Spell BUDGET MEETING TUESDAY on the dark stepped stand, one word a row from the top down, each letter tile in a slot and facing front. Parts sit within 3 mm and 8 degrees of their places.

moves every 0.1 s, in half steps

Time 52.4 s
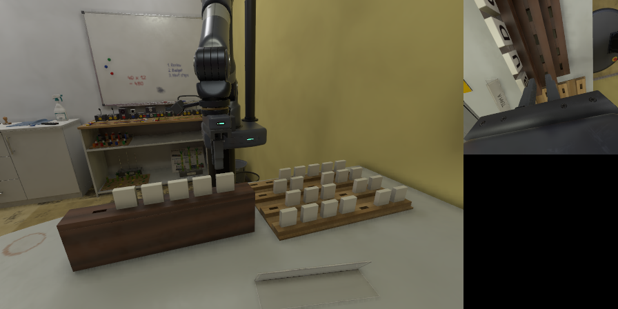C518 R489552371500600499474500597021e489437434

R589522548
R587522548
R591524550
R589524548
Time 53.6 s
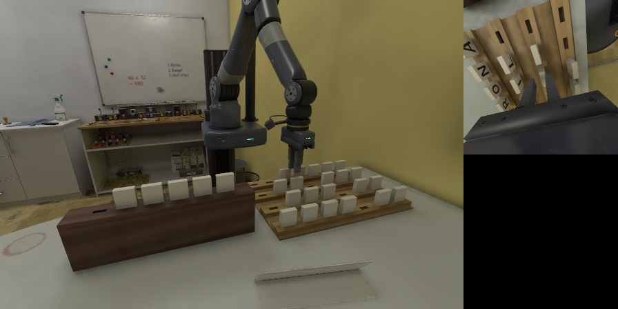C518 R546570401500600500474500597021e522440440

R515526509
R504514502
hold
hold
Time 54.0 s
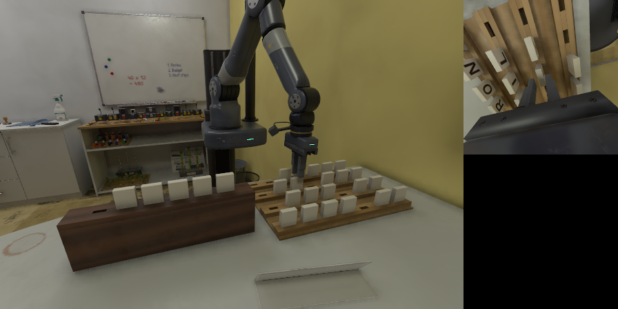C518 R549574402500600500474500597021e524443438

hold
hold
hold
R496498500
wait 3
R498518500
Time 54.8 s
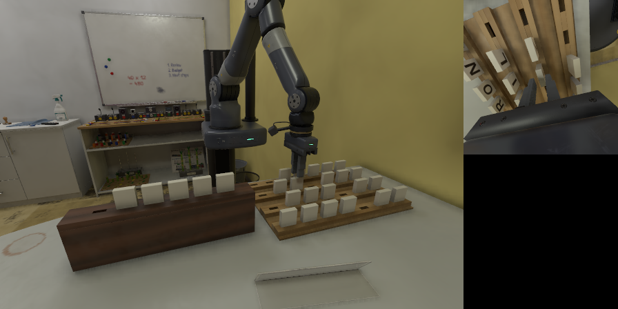C518 R549574402500600500474500597021e524443438

R496536502
R496540500
R498534500
R500518500500500500500
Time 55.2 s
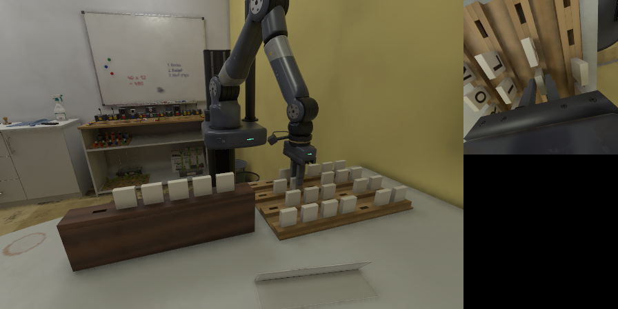C518 R548582401500600500474500597021e527448434

R498506502
hold
R498498502
hold
hold
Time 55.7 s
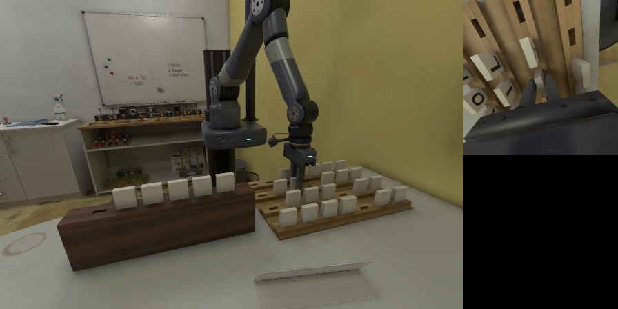C518 R548583402500600500474500597021e527449434

R498498502500500500479
hold
hold
hold
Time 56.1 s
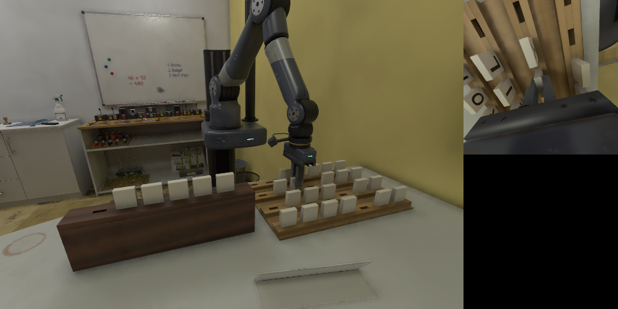C518 R548583402500600500474500597012e527449434

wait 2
R498486500
R498462500
R490434497
R477412491
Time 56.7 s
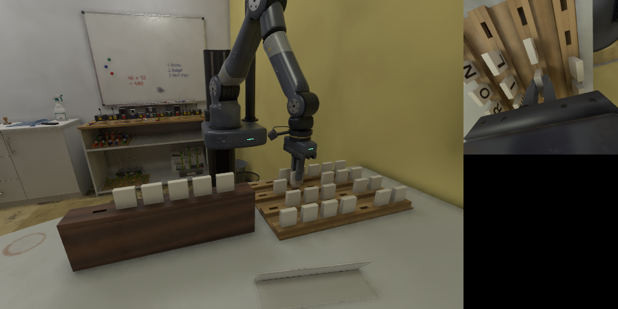C518 R548575401500600500474500597012e524443437

R459406481
R438420472
R421436463
R411452458
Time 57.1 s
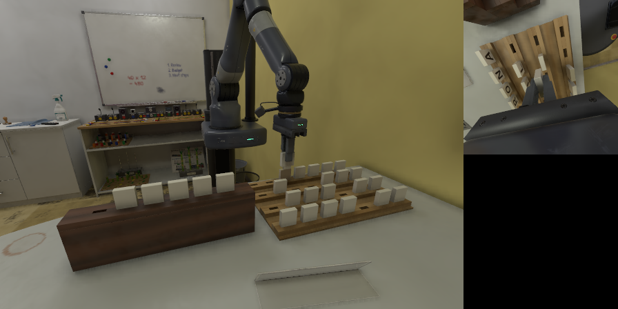C518 R535557395500600500474500597012e512433444

R405464454
R403472452
R403480452
R401484450
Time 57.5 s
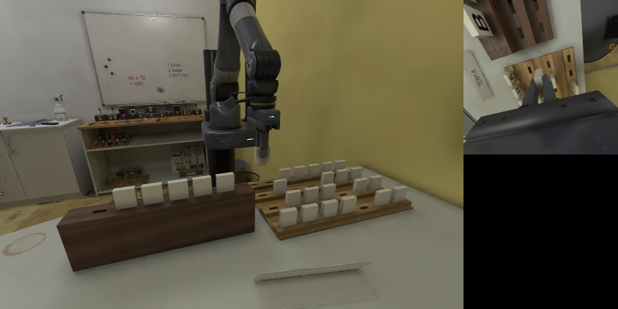C518 R514551385500600500474500597012e500432443

R403486452
R401484452
R401484452
R401486452
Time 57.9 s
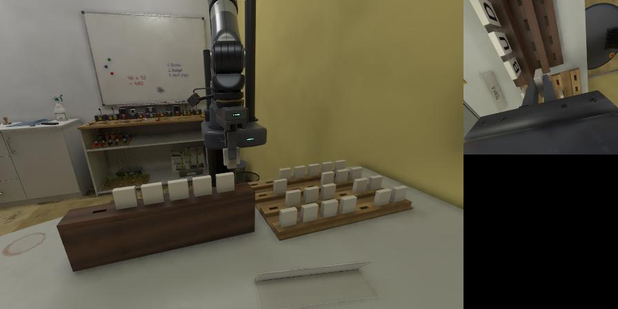C518 R492547374500600500474500597012e490434438

R401486450
R401484452
R401484452
R403486452
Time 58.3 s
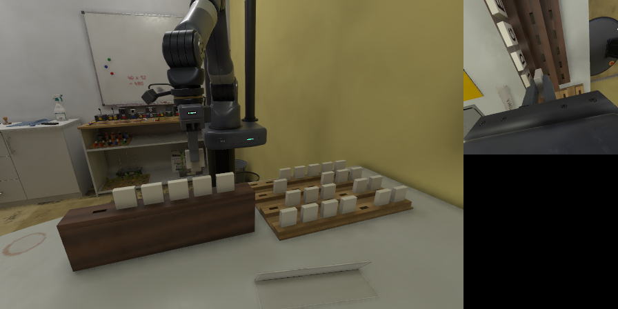C518 R471544363500600500474500597012e480439433

R401486450
R401486452
R401484452
R401484452
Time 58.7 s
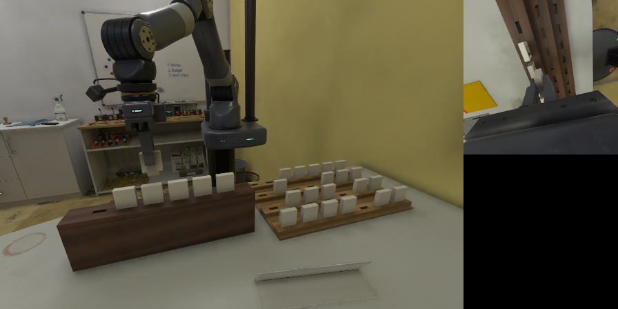C518 R449541352500600500474500597012e470447426

R405486454
R409490456
R428498465
R450508477
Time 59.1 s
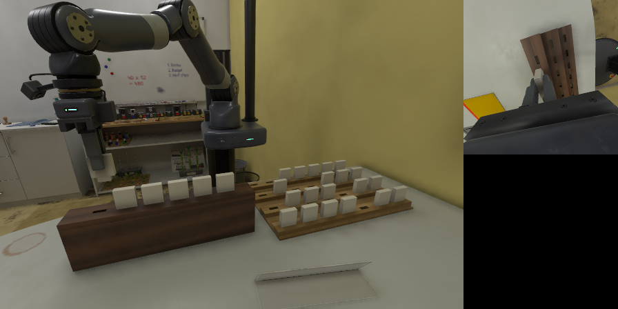C518 R429540343500600501474500597012e460461419

R473510488
R492508495
R498506500
hold
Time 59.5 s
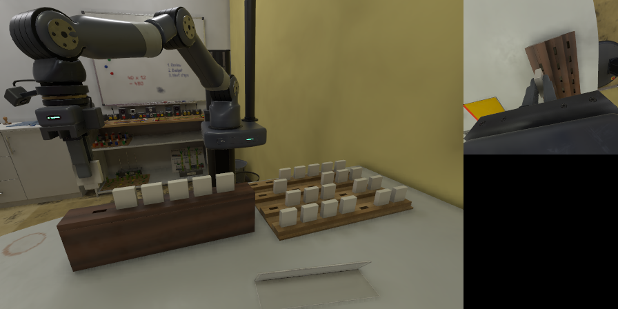C518 R426542341500600500474500597012e458465417

R500498502
hold
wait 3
R502498504
hold
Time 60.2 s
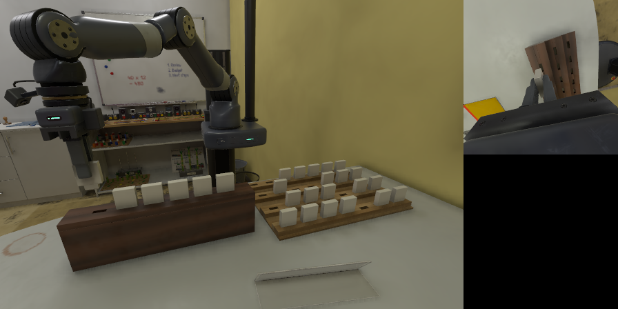C518 R426542341500600500474500597012e458465418

hold
hold
R502522504
R500544506
R500554504
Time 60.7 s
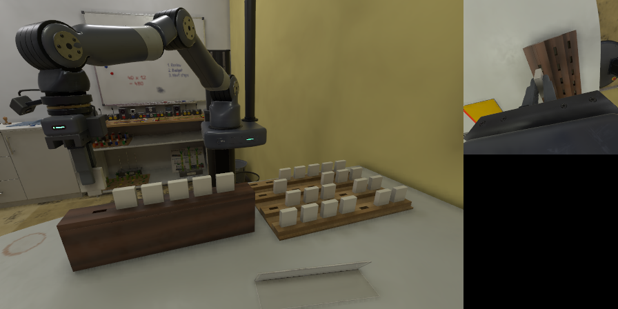C518 R426547342500600500474500597012e457466417

R500550502
R500540502
R500526502
R500516502
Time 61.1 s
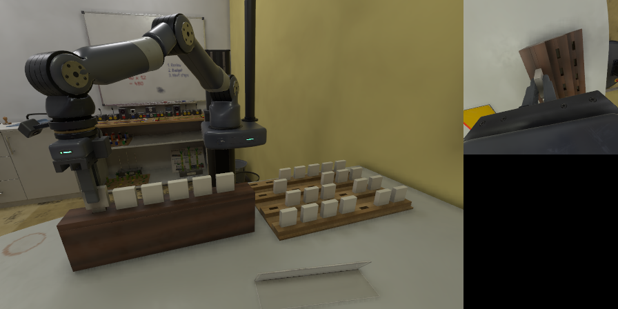C518 R426556342500600500474500597012e457470415

R502514502
R502508502
hold
R502500504500500498500
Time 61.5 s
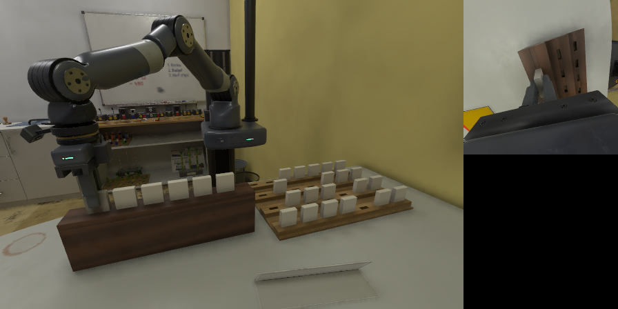C518 R426558341499600500474500597012e457471415

hold
hold
R502500502500500500510
R502500502500500500509
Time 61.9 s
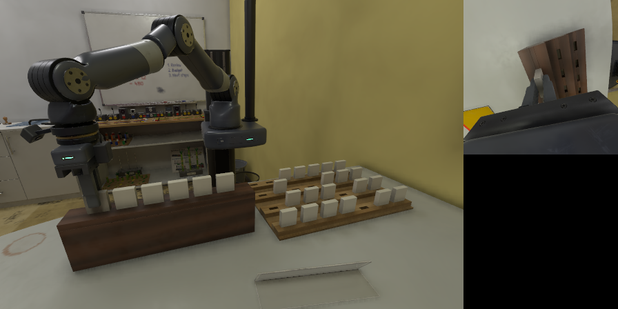C518 R426558342500600500474500597016e457471415

hold
hold
R498494502
R500472502
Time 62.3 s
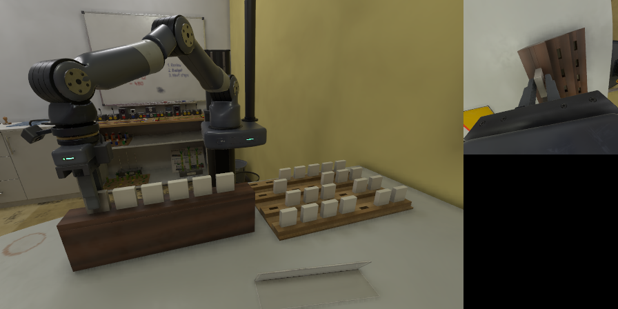C518 R426558341500600500474500597021e457471415

R504448506
R521436515
R542438525
R569458540
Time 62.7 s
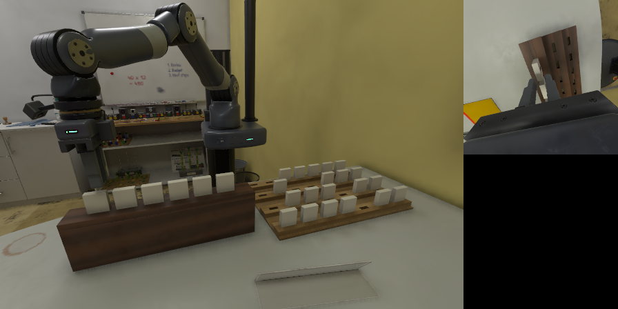C518 R430546344500600500474500597021e460461419

R590482552
R598502558
R596510558
R596514556
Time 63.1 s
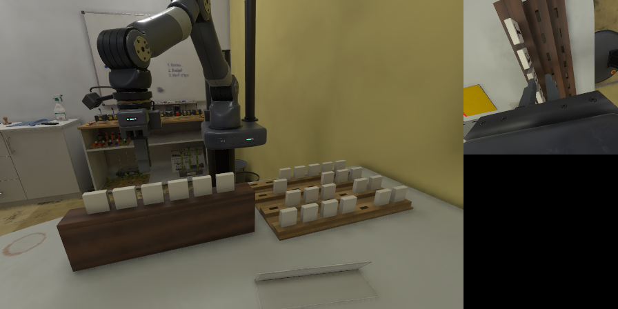C518 R451546356500600499474501597021e471446427

R596514556
R596516558
R596514558
R596514556
